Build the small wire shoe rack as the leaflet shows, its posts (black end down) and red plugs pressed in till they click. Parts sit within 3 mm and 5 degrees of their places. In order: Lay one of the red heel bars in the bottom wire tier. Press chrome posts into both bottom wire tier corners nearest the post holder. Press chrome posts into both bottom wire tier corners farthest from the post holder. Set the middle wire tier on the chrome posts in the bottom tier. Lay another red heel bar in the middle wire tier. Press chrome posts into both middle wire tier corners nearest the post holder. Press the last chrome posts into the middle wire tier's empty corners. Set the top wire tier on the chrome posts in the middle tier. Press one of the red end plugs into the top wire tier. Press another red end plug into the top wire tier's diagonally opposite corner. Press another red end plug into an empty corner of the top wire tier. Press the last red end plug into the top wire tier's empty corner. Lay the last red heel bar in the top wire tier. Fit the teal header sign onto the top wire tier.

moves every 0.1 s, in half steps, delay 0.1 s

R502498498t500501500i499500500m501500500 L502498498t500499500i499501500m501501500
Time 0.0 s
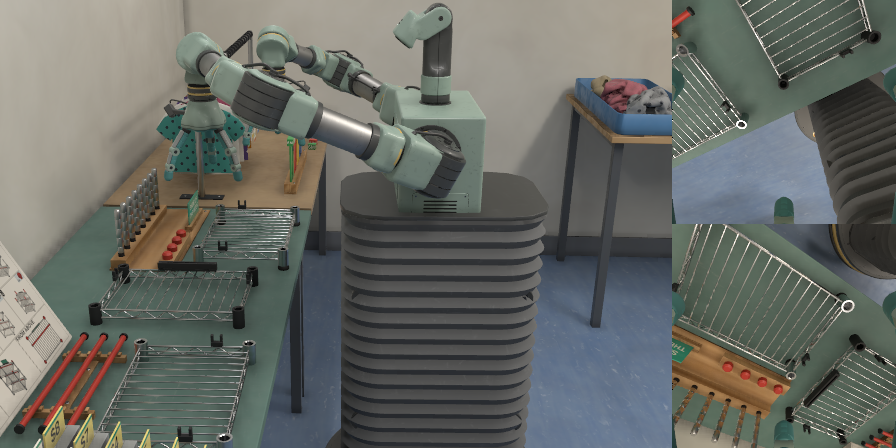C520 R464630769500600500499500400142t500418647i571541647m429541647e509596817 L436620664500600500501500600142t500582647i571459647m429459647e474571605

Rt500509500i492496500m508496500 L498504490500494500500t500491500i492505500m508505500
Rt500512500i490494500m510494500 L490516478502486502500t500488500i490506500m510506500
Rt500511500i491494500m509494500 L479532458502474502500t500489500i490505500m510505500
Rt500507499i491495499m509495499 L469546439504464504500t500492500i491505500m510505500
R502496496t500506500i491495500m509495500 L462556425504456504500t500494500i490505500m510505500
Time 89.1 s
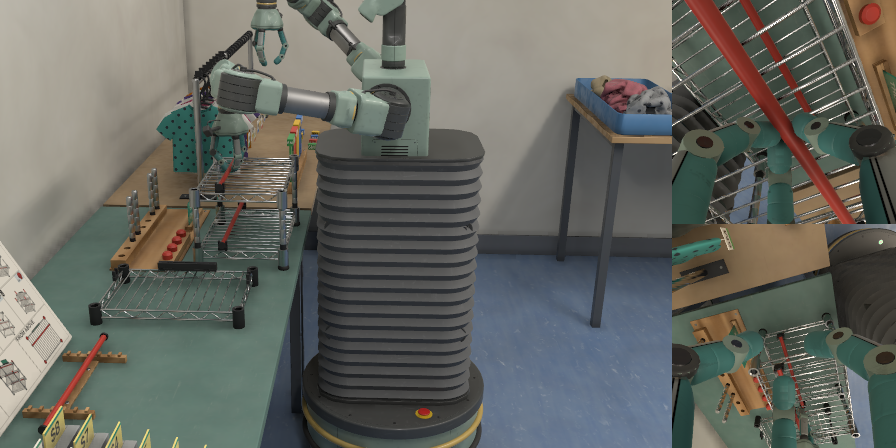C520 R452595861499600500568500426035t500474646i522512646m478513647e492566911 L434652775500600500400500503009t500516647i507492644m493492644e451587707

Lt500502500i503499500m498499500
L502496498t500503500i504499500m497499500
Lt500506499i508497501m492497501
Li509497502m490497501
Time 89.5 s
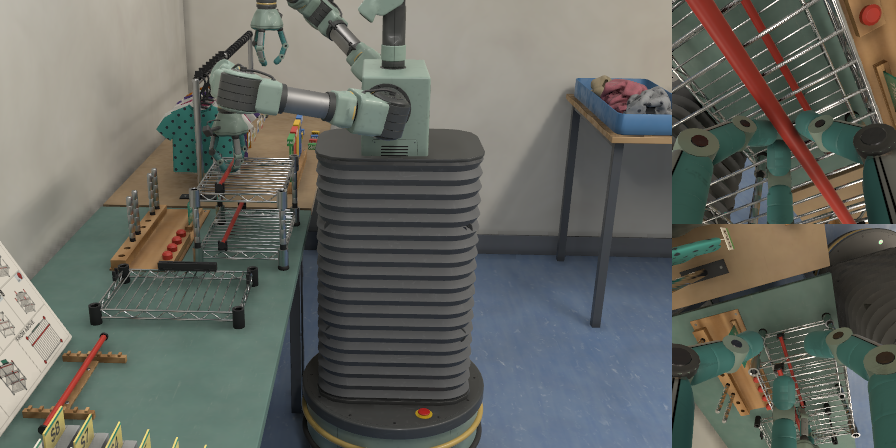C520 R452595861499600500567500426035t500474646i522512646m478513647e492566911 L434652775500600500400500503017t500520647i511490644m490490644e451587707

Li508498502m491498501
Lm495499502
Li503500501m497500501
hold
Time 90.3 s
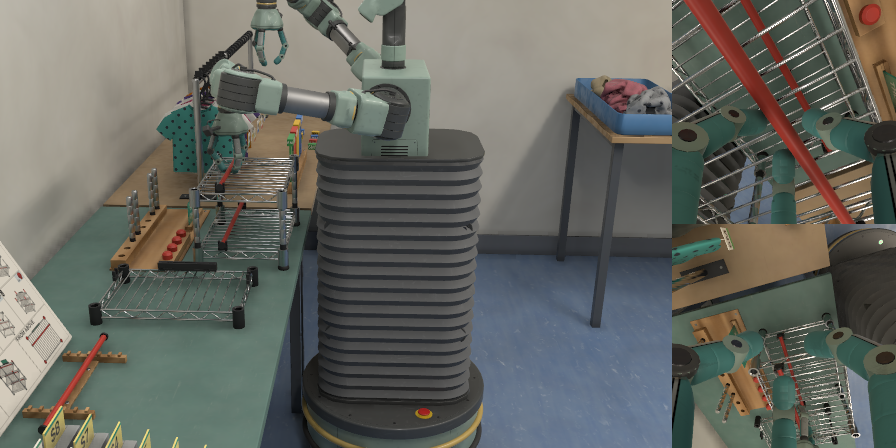C520 R452595861499600500567500426035t500474646i522512646m478513647e492566911 L434652775500600500400500503030t500523646i519489646m480488646e451587707

R466526478502490502500t500508497i491495496m510494496 L502460498
R440546462502482504500t500503500i498499500m502499500 L502436498
R420560452504478506500t500509497i489494495m512493495 L498424498500500502500
R408572444504474508500t500498502i503502502m497502502 L482426494500500506500
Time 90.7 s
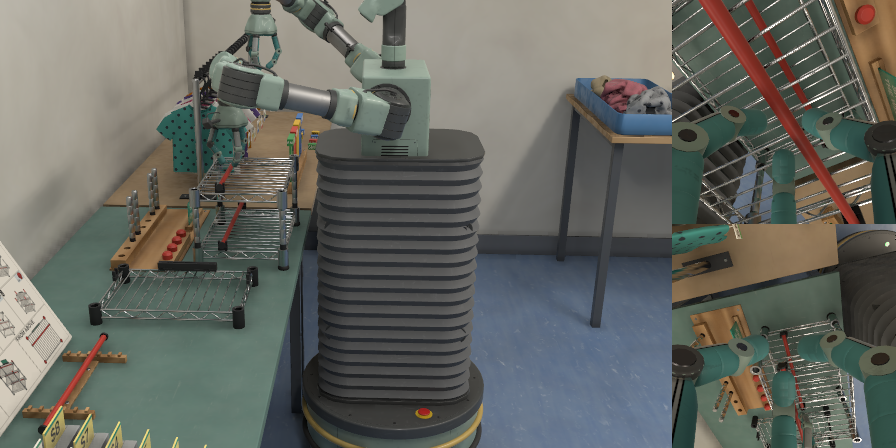C520 R444601856498600500573502432022t500480645i517509644m484509645e485569907 L434644775500600499400500503030t500523646i519489646m480488646e452582707

R402576442504474508500 L460440492500500508500
R400578440504472508500 L434472486500500510500
R400578440504472508500 L414504482500500510500
R400578440504472510500 L402526478502500510500
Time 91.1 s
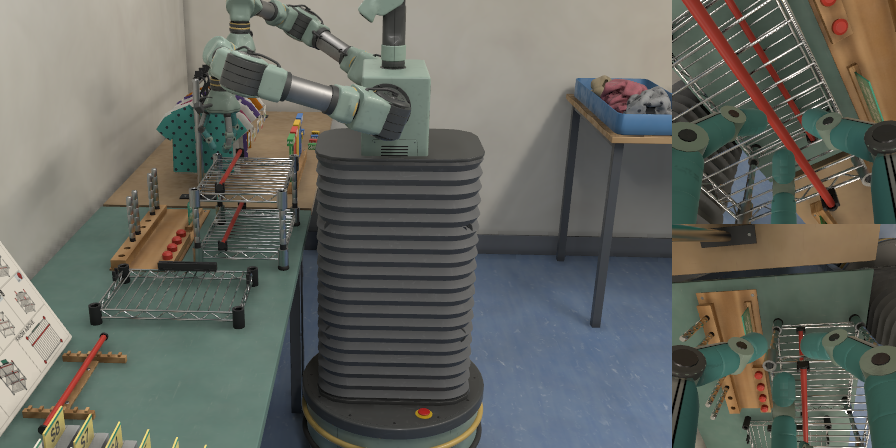C520 R430613848494600502581506442029t500478647i520511646m481511647e476574901 L427637774496600500400496503030t500523646i519489646m480488646e454578708

R400578440502472510500 L398536478502500510500
R400576442502472510500 L398538478500500510500
R402576442502472508500 L400538478500500510500
R402576442504472508500 L400538480500500510500
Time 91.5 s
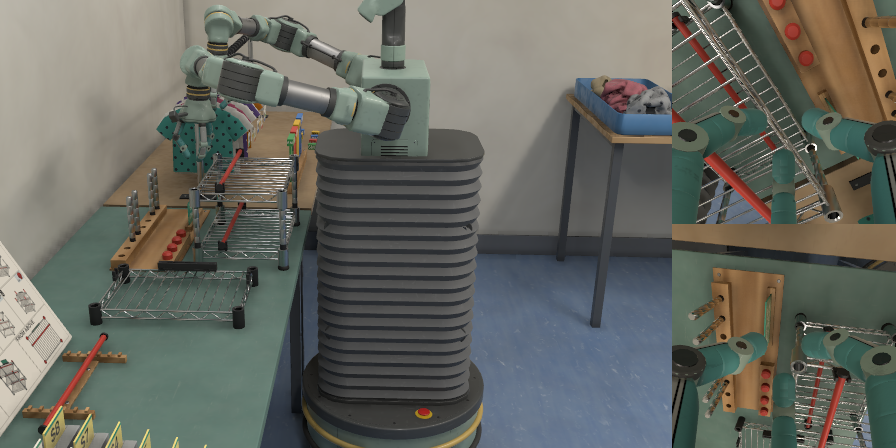C520 R413626838490599502589510456030t500477647i520512646m480511647e465580891 L410643770491600500400491503030t500523646i519489646m480488646e452582709

R402578442504472508500 L400540480500502510500
R400578442504472510500 L400538480500502512500
R400578442504472510500 L400538480500502512500
R400576442504472510500 L400538478500500512500
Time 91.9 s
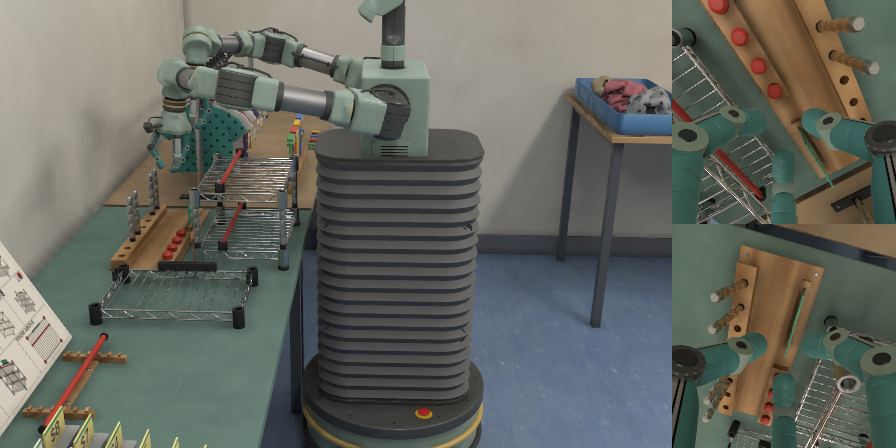C520 R394641828485599503595515473030t500477647i520512646m480511647e454590874 L391650767485599500401485504030t500523646i519489646m480488646e448589715

R402576444504472510500 L400538480500500510500
R404574446502472510500 L406536480500500510500
R408570448502474508500 L416530484502500510500
R424558456502478508500 L434524486
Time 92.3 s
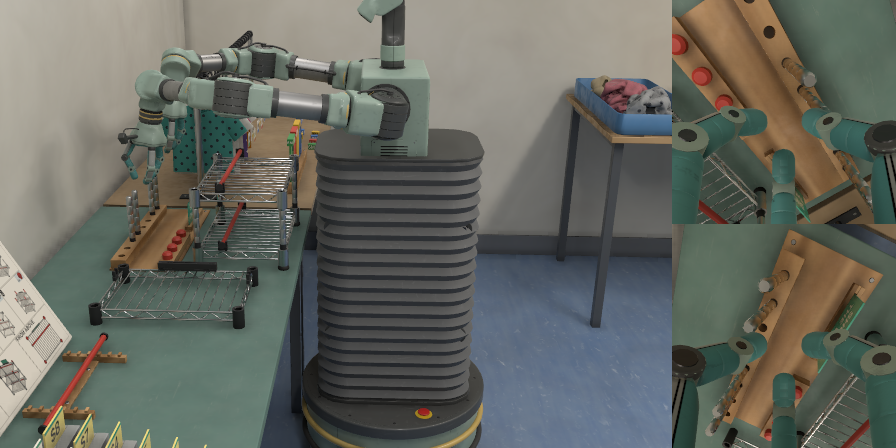C520 R377653819480598501597520488030t500477647i520512646m480511647e449598856 L374657763480598501402480504030t500523646i519489646m480488646e445595724

R444542466502484506500 L452516490500500506500
R470524482 L474508494
hold
L500498500500500502500
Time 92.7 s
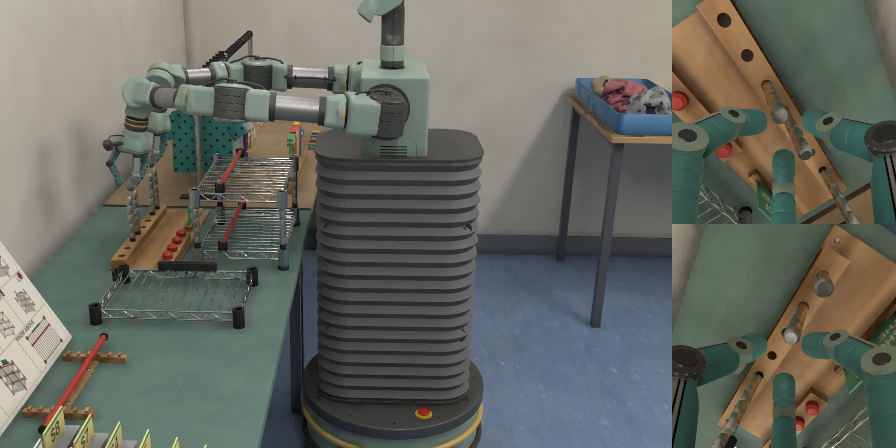C520 R369659814478598501598522495030t500477647i520512646m480511647e448603843 L367659762478598501402478504030t500523646i519489646m480488646e444599730

R506496502500500502500
R506496500
hold
hold
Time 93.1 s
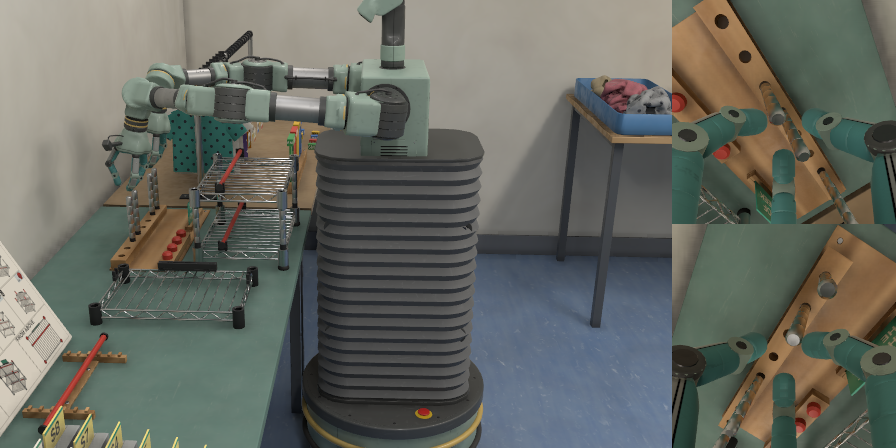C520 R369659814478598501597522496030t500477647i520512646m480511647e448603842 L367659762478598501403478504030t500523646i519489646m480488646e444599731

hold
R510496502 L508496504
hold
R510496502
hold
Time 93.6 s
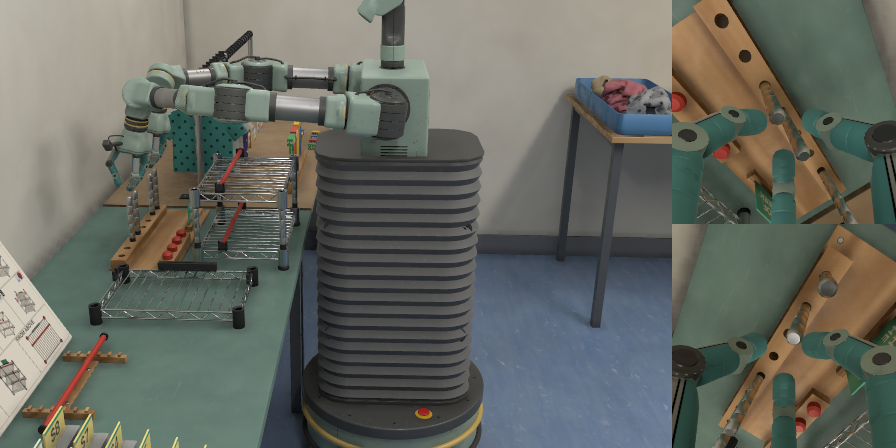C520 R369659814478597501597522496030t500477647i520512646m480511647e448603843 L367659763478598501403478504030t500523646i519489646m480488646e444599730

hold
hold
R506514502 L506514500
R506530502 L506530498
R506544504 L506544498
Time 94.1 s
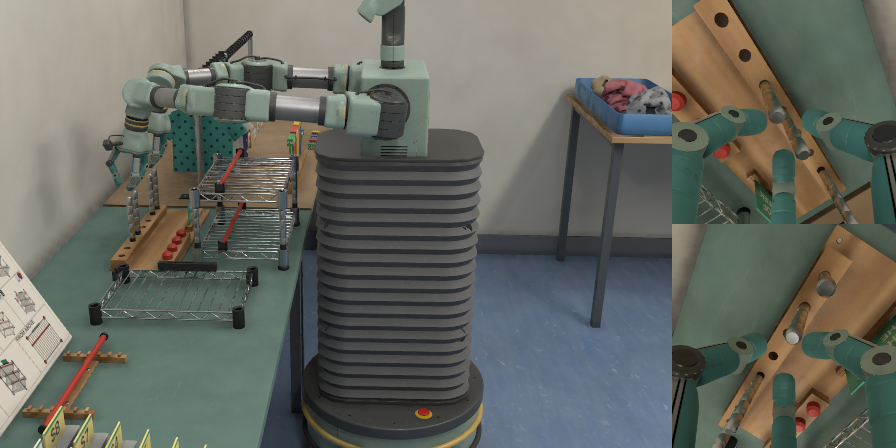C520 R369659814478597501597522496030t500477647i520512646m480511647e448603843 L367660763478597501403478504030t500523646i519489646m480488646e444599730

R504544502 L504544498
R506544502 L504544500
R506542502t500505500i497498500m504498500 L504540500t500496500i497502500m503502500
R506540502t500511500i490494500m509495500 L506542502t500489500i491505500m509506500
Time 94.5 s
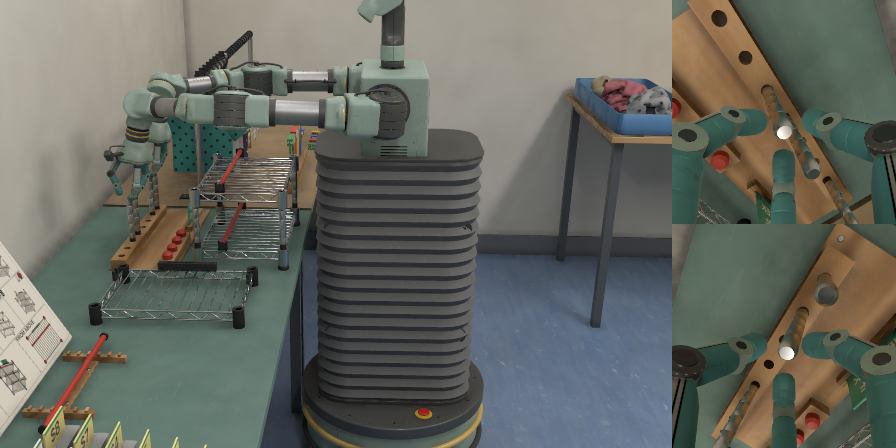C520 R369668814478597501597522496030t500477647i520512646m480511647e448608843 L367668762478598501403478504029t500523646i519489646m480488646e444605730

R506538502t500506497i493496497m508495496 L506538500t500495498i493504497m507504497
R506526500t500503500i498499500m502498500 L506526500t500498500i499501500m501501500
Rt500501500i499500500m501499500 L504512500500500502500t500499500i499501500m501500500
Rt500511496i488493495m511494495 L504502500t500489496i489507495m511506495
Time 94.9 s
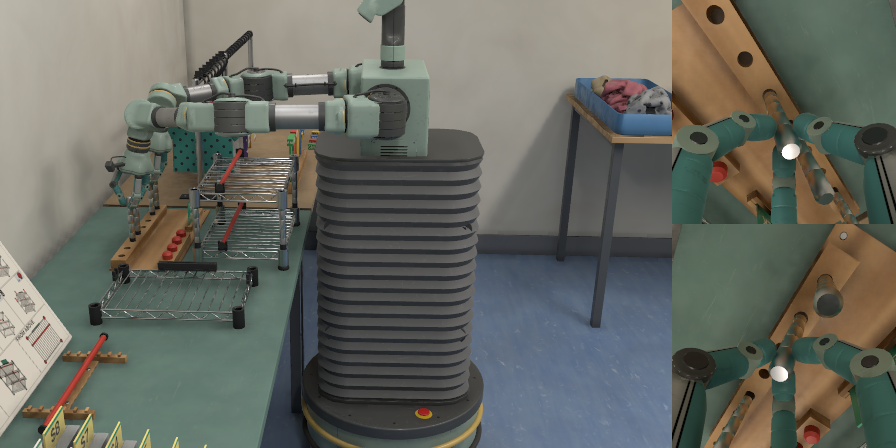C520 R369674814478597501597522495015t500485646i514508646m486507646e448612843 L367674762478598501403478504016t500517646i514492645m486492645e444608730

Rt500519490i477487486m523487485 Lt500481491i478513486m522513486
Rt500522487i473485480m527485480 Lt500479488i474515481m526515481
Ri474485481m526486481
Rt500520488m525486481 Li476513482
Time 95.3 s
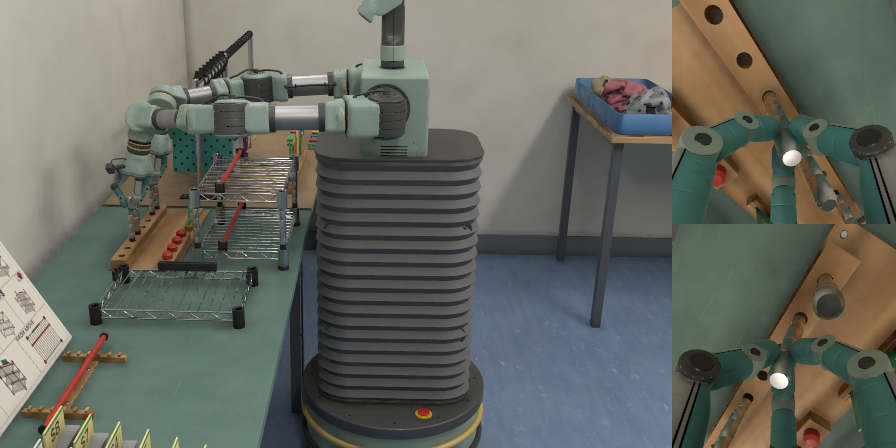C520 R369674814478597501597522495010t500488646i512507645m489506645e448612843 L367675762477597501403477504010t500513645i511494645m489493645e444608730

hold
hold
R506478502 L504478500
R506460502 L504460500
R506438502 L506436500
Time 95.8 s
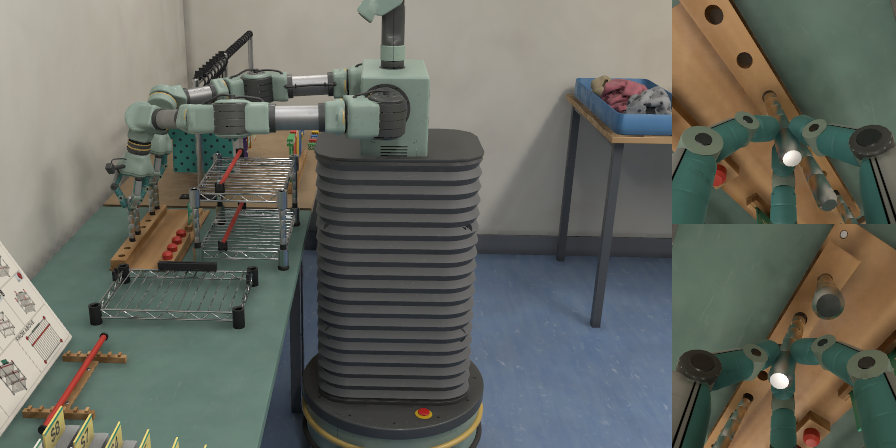C520 R369673814478598501597522496009t500488645i512507645m489506645e448611843 L367673762477597501403477504010t500513645i511494645m489493645e444607730

R510426502 L510424498
R524412500 L522410492500500500500
R542402498 L540402484500500498500
R570398498500498498500e508446572 L566398472
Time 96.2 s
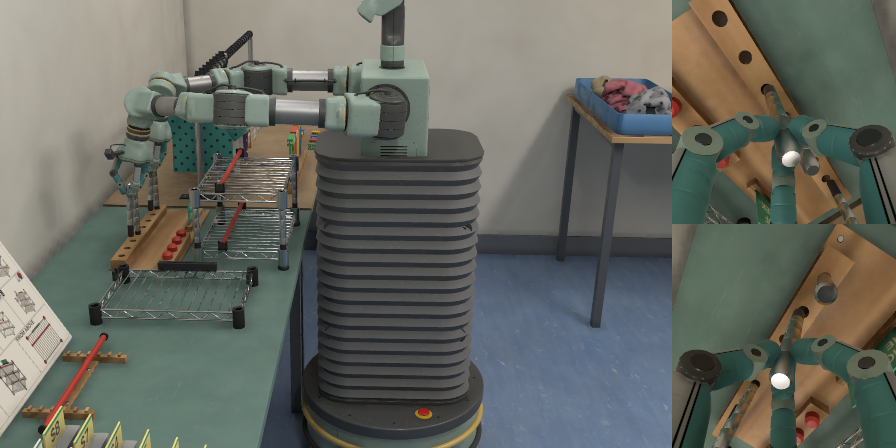C520 R371662814477597501597523496009t500488645i512507645m489506645e448602847 L369661762477597501403477504010t500513645i511494645m489493645e445598726

R592398498e510440578 L588398464500500496500
R606400498500500496500e518444580 L602398456
R610400496500500496500e522438568 L608400454500500496500
R610400496500500494500 L608400454500500494500
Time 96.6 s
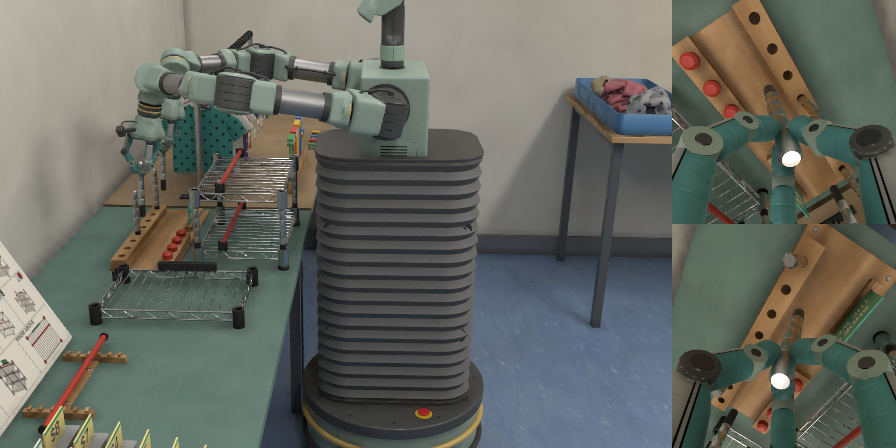C520 R384645814478598501598522496009t500488645i512507645m489506645e451592862 L382645756478598501402478504010t500513645i511494645m489493645e451585709

R610400496 L608402456m524516481
R610400496500500494500m525487482 L606400456500500494500
R610402496 L606400456500500494500
R608404496500500494500 L604402456
